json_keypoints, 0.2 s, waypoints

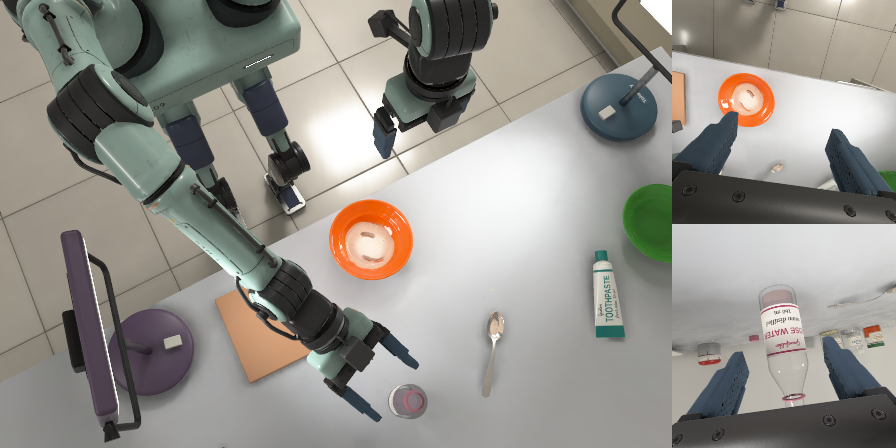R 657 5 850, 78 34 -53, -40 92 1, 80. L 387 186 1016, 0 0 -100, 0 100 0, 94. Camera 642 -79 1689, -27 15 -95, 48 88 1
{"right": {"points": [564.2, -35.6, 914.0, 677.2, -40.5, 849.8, 637.3, 51.2, 850.5]}, "left": {"points": [387.2, 185.8, 1136.1, 387.2, 242.7, 1016.1, 387.2, 128.7, 1016.1]}}

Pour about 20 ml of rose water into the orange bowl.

{"right": {"points": [588.1, -24.5, 889.3, 705.4, -27.8, 833.5, 665.5, 63.9, 833.8]}, "left": {"points": [387.2, 185.8, 1136.1, 387.3, 242.8, 1016.0, 387.3, 128.8, 1016.1]}}
